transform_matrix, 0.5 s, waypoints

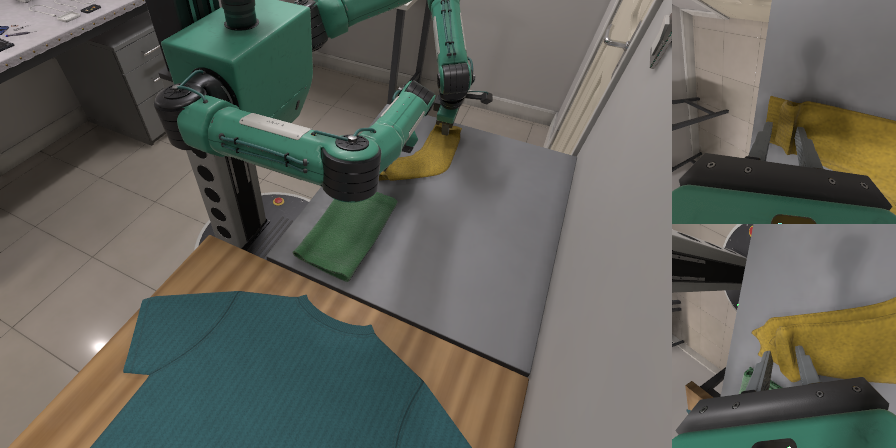R 405 53 789, -31 -22 -93, 75 54 -38, 34. L 519 316 789, -2 38 -93, 5 -93 -38, 34. Base. Camera 710 -770 1531, -31 58 -75, 89 47 0
right matrix: -0.580 0.753 -0.311 0.405 0.815 0.538 -0.218 0.053 0.003 -0.379 -0.925 0.789; gripper: 0.034
left matrix: 0.999 0.047 -0.018 0.519 0.050 -0.925 0.376 0.316 0.001 -0.377 -0.926 0.789; gripper: 0.034
base: 0.000 0.000 0.000

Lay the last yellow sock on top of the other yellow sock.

right matrix: -0.552 0.778 -0.300 0.411 0.834 0.511 -0.207 0.023 -0.008 -0.364 -0.931 0.882; gripper: 0.038
left matrix: 0.989 -0.143 0.032 0.487 -0.146 -0.933 0.328 0.255 -0.017 -0.329 -0.944 0.845; gripper: 0.050
